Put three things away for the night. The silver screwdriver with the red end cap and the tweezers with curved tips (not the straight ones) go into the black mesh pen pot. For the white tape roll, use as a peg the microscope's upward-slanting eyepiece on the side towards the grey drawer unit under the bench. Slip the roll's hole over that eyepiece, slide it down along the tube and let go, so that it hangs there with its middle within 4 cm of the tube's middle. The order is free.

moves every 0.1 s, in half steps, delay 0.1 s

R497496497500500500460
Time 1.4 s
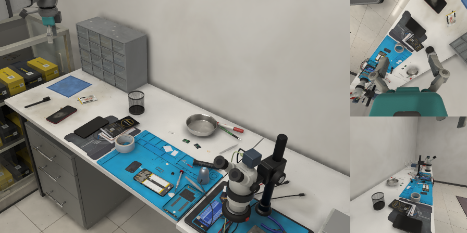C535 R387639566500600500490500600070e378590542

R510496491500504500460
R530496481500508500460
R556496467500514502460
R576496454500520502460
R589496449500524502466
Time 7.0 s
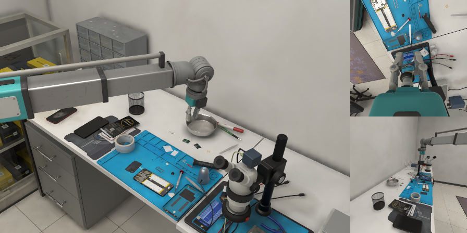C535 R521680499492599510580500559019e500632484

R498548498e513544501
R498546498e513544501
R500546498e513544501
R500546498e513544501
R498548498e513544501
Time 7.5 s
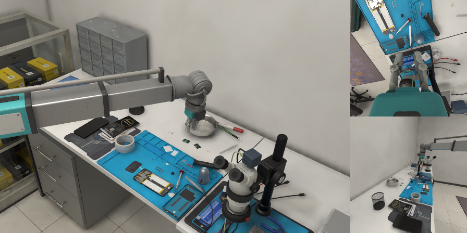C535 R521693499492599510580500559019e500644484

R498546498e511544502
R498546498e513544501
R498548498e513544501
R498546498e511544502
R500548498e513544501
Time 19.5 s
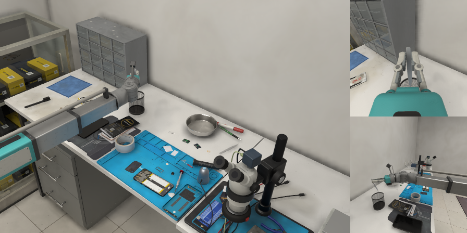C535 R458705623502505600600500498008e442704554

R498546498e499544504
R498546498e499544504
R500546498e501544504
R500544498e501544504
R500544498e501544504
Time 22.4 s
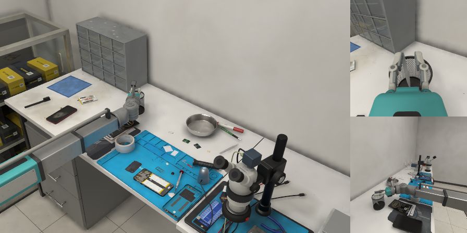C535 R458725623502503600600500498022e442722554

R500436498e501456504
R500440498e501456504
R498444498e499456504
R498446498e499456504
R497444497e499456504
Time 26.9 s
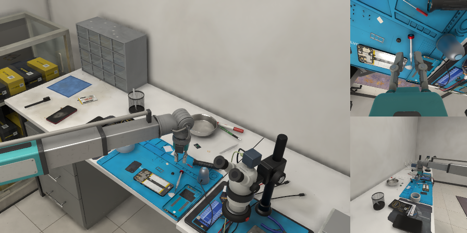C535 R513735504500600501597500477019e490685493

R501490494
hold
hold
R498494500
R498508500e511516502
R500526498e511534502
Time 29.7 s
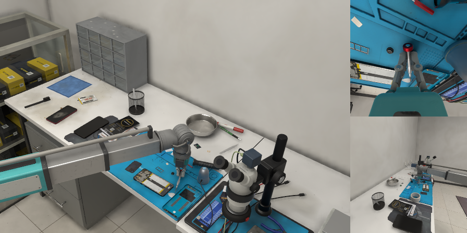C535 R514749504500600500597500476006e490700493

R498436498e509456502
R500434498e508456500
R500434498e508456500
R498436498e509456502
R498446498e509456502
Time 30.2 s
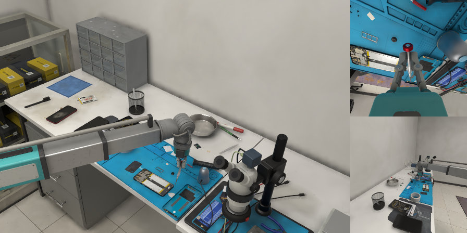C535 R514737504500600500597500476006e490687493

R498464498e509474502
hold
hold
hold
hold
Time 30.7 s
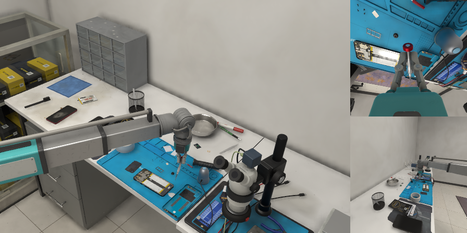C535 R514734504500600500597500476006e490684492

R494490520508496498500
R487490544516492496500
R478488573522490497500
R472484593530486495500
R469482599534486494500
R467476600536486494500
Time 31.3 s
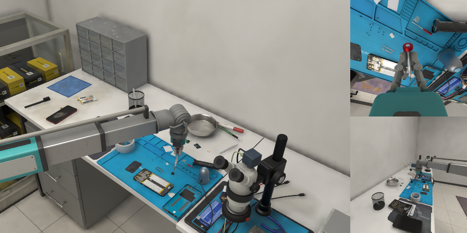C535 R509733521502598519599500485006e484684501

R466474600536488494500
R463470599534488496500
R463466597534490496500
R463464597536490496500
R462460595536492496500
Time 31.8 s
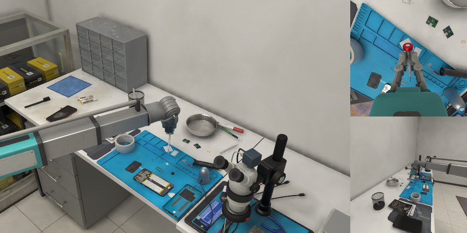C535 R500727548503588548600499496006e476684512

R460456595534494496500
R460452593534494496500
R459450591536494498500
R459448589536496498500
R459446589536498498500
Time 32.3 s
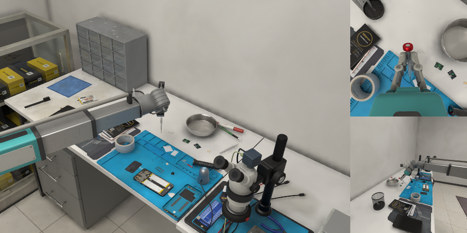C535 R490718574501568573600497501006e467683524

R458442587537500500500
R458440586537502502500
R460438583537504502500
R460436583538504504500
R459436581536506506500
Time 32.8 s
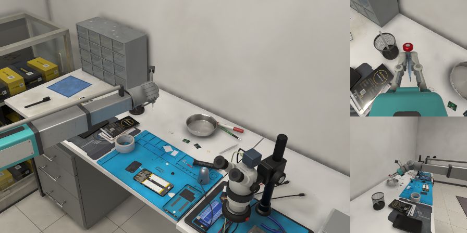C535 R479704598503541591600497499006e457683537

R459438579534508506500
R451450575528504506500
R448466569517498504500
R456480551509496502500
R470490531502496502500
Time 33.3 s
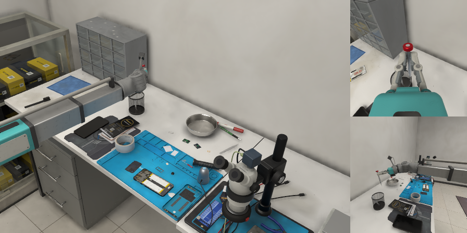C535 R466694619503519598600503496006e447684552

R483492514500496500500
hold
hold
hold
hold
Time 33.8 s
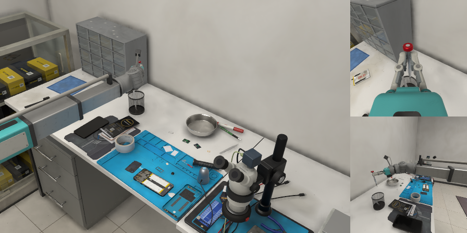C535 R463693622501519598600503498006e447683554

hold
R497496497
R497494495
R497494497502500500500
hold
R498496498
hold
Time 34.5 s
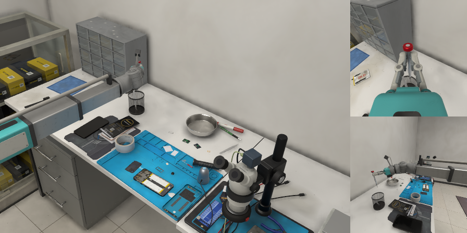C535 R463693622501519598600503498006e446683554

R497498497
R497506497e501512504
R500518498e501524504
R500532498e501534506
R498544498e501542506
R498552498e499544506
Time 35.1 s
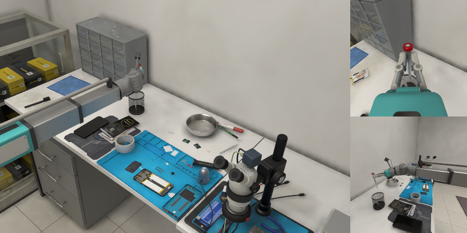C535 R463699621501519598600503498006e446691554

R498550498e501544506
R500548498e501544506
R500548498e501544504
R500546498e501544504
R497544497e499544504
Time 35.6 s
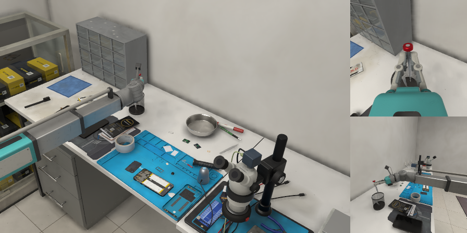C535 R463713622501520598600503498006e446703554

R497546497e499544504
R498546498e499544504
R500546498e501544506
R500542498e501544504
R498534498e500544502
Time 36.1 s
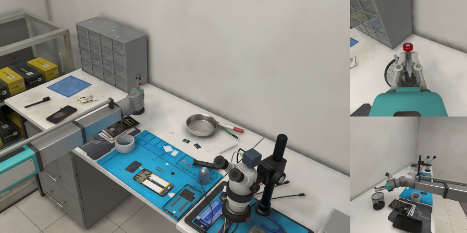C535 R463725621501520598600503498006e446716554

R498520498e499530504
hold
hold
hold
hold
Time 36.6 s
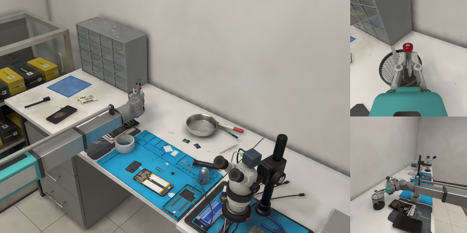C535 R463729621501518598600503498006e446720554

R500496498500500500516
hold
hold
R498494498
hold
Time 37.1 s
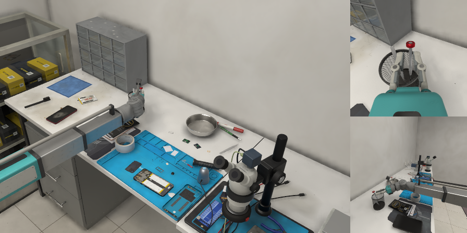C535 R463729621501519598600503498022e446720554

hold
hold
hold
hold
hold
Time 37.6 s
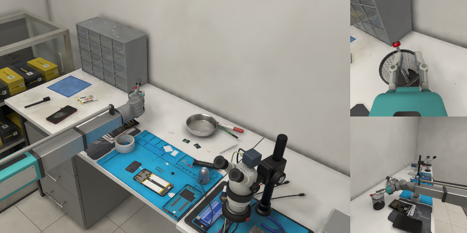C535 R463729622501518598600503498022e446720554

R498492498
R498482498e501486504
R500466498e501472504
R499452496e500460502
R499442496e500456502
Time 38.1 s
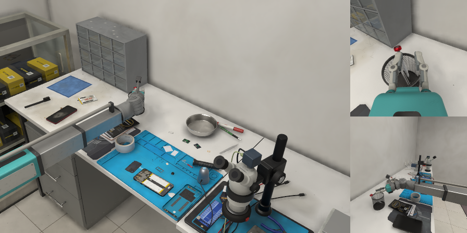C535 R463724621501518598600503498022e446714554

R498438498e500456502
R498440498e501456504
R498442498e501456504
R500446498e501456504
R500446498e501456504
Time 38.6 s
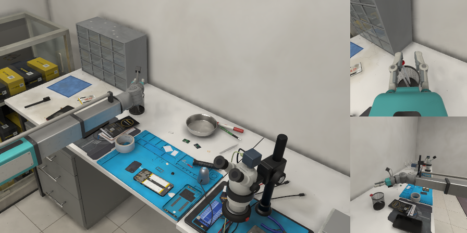C535 R463710621501517599600503498022e446702554

R498446498e501456504
R498446498e499456504
R498446498e501456504
R500448498e501456504
R498456498e501456504
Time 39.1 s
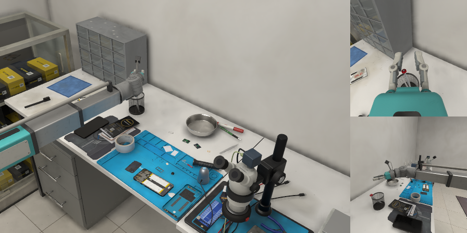C535 R463698622501517599600503498022e446689554

R497468497e499468504
hold
R500496498
hold
hold
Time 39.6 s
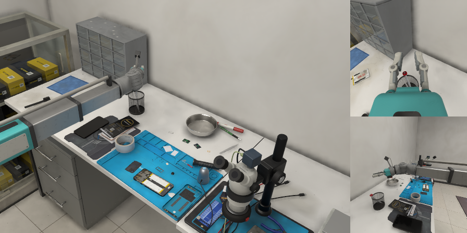C535 R463695622501519598600503498022e446685554

R497496497500500500508
R488506491494496499500
R477518481486492501500
R466532469478490501500
R460542460471488500500
R458548452467486501500
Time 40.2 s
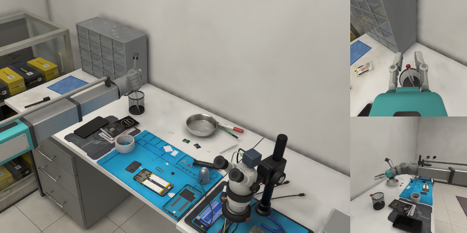C535 R458700617495531595600503504022e443685550

R462550449464488502500
R467550446464492502500
R471548443464494502500
R476546440464496502500
R480544439464498502500
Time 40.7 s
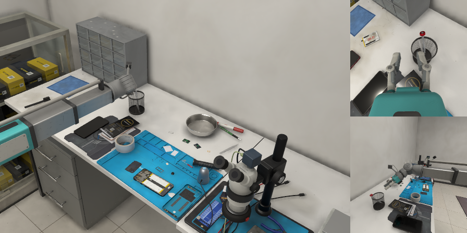C535 R449714603487559580599508510030e439685544

R481540437463500500500
R483538434463502500500
R487534433463504500500
R491532432463506500500
R492528430463508498500
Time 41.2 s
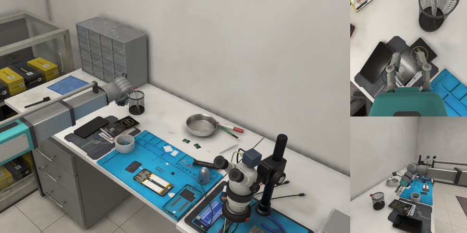C535 R445726586487582556599512505030e434685538

R492524430465510498500
R494520430465510498500
R496516429466512495500
R498514429466512495500
R498510427466514495500
